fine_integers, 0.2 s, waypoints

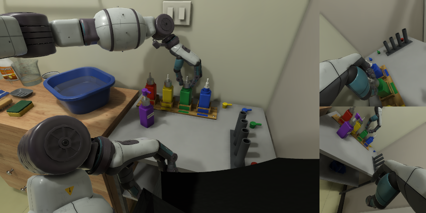R 378 -19 910, 0 -39 -92, 95 -29 12, 50, tips 22 23 154, 30 93 155, 6 93 154. L 861 69 941, 2 -1 -100, -23 97 -1, 23, tips 20 -34 153, 30 -80 155, 5 -74 154. Base. Camera 163 -145 1306, 74 37 -57, 44 -90 -2
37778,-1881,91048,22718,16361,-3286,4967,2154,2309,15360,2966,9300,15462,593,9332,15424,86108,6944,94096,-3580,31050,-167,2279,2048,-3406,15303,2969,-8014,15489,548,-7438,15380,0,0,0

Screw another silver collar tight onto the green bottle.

37736,-1876,91067,22716,16358,-3282,4991,2161,2312,15365,2965,9245,15469,592,9352,15430,85673,6854,94200,-4025,31166,1,958,2044,-3452,15303,2971,-7968,15492,546,-7440,15381,2,-2,2
